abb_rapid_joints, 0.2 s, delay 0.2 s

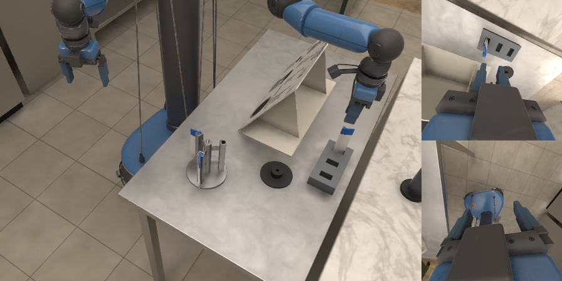R joints -7 1 114 0 -115 7, 426 -175 201, 0 0 -100, 0 -100 0, 94. L joints 42 31 73 2 -105 35, 476 569 212, 0 -3 -100, 97 -23 1, 26. Torso joints 843. Base. Camera 1229 249 934, -64 -5 -76, -11 99 3
T_ROB_R: MoveAbsJ [-6.6,1.2,113.7,0.0,-114.9,6.6], vmax, fine, tool0;
T_ROB_R: g_MoveTo 94.0;
T_ROB_L: MoveAbsJ [42.4,30.9,73.2,1.6,-105.1,34.8], vmax, fine, tool0;
T_ROB_L: g_MoveTo 25.5;
Set_torso [842.6];
Set_base [0.0,0.0,0.0];

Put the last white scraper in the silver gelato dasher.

T_ROB_R: MoveAbsJ [-6.5,1.2,113.6,0.0,-114.9,6.6], vmax, fine, tool0;
T_ROB_L: MoveAbsJ [46.3,32.4,63.9,1.7,-97.7,46.4], vmax, fine, tool0;
Set_base [0.0,0.1,0.0];
